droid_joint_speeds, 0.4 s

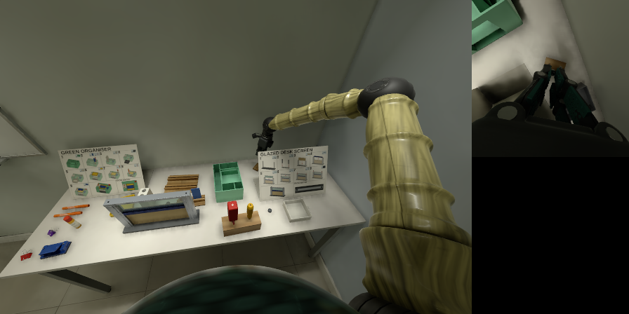R joints 111 32 35 81 124 44 -19, 891 -281 157, 12 12 -99, 73 -68 1, 10. Torso joints 720. Base. Camera 134 -13 826, 74 -10 -66, -14 -99 0

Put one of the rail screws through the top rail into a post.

[0.34, 0.05, 0.02, 0.16, 0.06, 0.23, 0.05, 1.00, -0.001, 0.000, 0.000, 0.000]
